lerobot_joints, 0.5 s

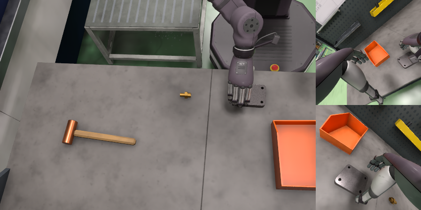R joints 29 43 32 126 -133 41 109, 598 -135 75, 0 0 -100, 100 0 0, 93, tips 15 -12 140, 21 97 141, 4 94 140, -12 96 136, -27 99 121. L joints -27 10 -1 134 -78 31 87, 525 72 274, 0 0 -100, -100 0 0, 114, tips 15 24 137, 21 -109 141, 4 -109 140, -13 -110 136, -28 -111 118. Torso joints 510. Camera 1043 -202 1068, -34 -21 -92, -13 98 -17
{"right_j1.pos": 28.9, "right_j2.pos": 43.5, "right_j3.pos": 31.6, "right_j4.pos": 126.2, "right_j5.pos": -133.1, "right_j6.pos": 40.8, "right_j7.pos": 109.4, "right_grip.pos": 81, "right_thumb_x.pos": 15.1, "right_thumb_y.pos": -12.3, "right_thumb_z.pos": 140.0, "right_index_x.pos": 20.6, "right_index_y.pos": 96.8, "right_index_z.pos": 140.8, "right_middle_x.pos": 3.9, "right_middle_y.pos": 94.1, "right_middle_z.pos": 139.9, "right_ring_x.pos": -12.3, "right_ring_y.pos": 96.3, "right_ring_z.pos": 136.4, "right_little_x.pos": -27.2, "right_little_y.pos": 99.2, "right_little_z.pos": 120.7, "left_j1.pos": -27.1, "left_j2.pos": 9.6, "left_j3.pos": -1.3, "left_j4.pos": 133.9, "left_j5.pos": -78.0, "left_j6.pos": 31.1, "left_j7.pos": 87.0, "left_grip.pos": 100, "left_thumb_x.pos": 15.1, "left_thumb_y.pos": 24.4, "left_thumb_z.pos": 137.4, "left_index_x.pos": 21.0, "left_index_y.pos": -109.3, "left_index_z.pos": 140.6, "left_middle_x.pos": 4.0, "left_middle_y.pos": -109.3, "left_middle_z.pos": 140.5, "left_ring_x.pos": -12.5, "left_ring_y.pos": -110.0, "left_ring_z.pos": 135.9, "left_little_x.pos": -28.1, "left_little_y.pos": -111.1, "left_little_z.pos": 118.1, "t1.pos": 510.3}

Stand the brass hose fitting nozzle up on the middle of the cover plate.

{"right_j1.pos": 28.9, "right_j2.pos": 43.4, "right_j3.pos": 31.6, "right_j4.pos": 126.3, "right_j5.pos": -133.1, "right_j6.pos": 40.8, "right_j7.pos": 109.5, "right_grip.pos": 72, "right_thumb_x.pos": 15.1, "right_thumb_y.pos": -24.4, "right_thumb_z.pos": 137.6, "right_index_x.pos": 15.3, "right_index_y.pos": 108.9, "right_index_z.pos": 140.9, "right_middle_x.pos": 6.2, "right_middle_y.pos": 35.8, "right_middle_z.pos": 86.0, "right_ring_x.pos": -9.1, "right_ring_y.pos": 31.8, "right_ring_z.pos": 76.3, "right_little_x.pos": -22.5, "right_little_y.pos": 31.9, "right_little_z.pos": 64.1, "left_j1.pos": -27.1, "left_j2.pos": 9.6, "left_j3.pos": -1.3, "left_j4.pos": 133.9, "left_j5.pos": -77.9, "left_j6.pos": 31.1, "left_j7.pos": 86.9, "left_grip.pos": 100, "left_thumb_x.pos": 15.1, "left_thumb_y.pos": 24.4, "left_thumb_z.pos": 137.4, "left_index_x.pos": 21.0, "left_index_y.pos": -109.3, "left_index_z.pos": 140.6, "left_middle_x.pos": 4.0, "left_middle_y.pos": -109.3, "left_middle_z.pos": 140.5, "left_ring_x.pos": -12.5, "left_ring_y.pos": -110.0, "left_ring_z.pos": 135.9, "left_little_x.pos": -28.1, "left_little_y.pos": -111.1, "left_little_z.pos": 118.1, "t1.pos": 510.2}
